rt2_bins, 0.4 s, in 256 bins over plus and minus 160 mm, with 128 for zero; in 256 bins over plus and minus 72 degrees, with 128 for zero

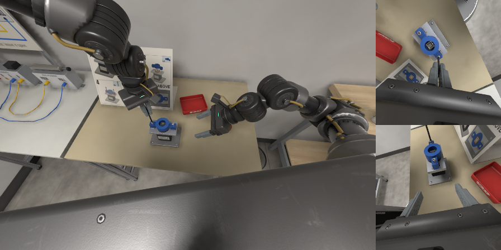R 387 -96 992, 18 71 -68, 97 -25 0, 80. L 439 96 1057, 0 0 -100, -44 90 0, 5. Base. Head -8 59. Camera 117 -10 1466, 51 -7 -86, -15 -99 0

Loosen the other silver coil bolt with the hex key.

0 128 128 128 128 128 128 69 128 128 128 128 128 206 255 128 128 128 128 128
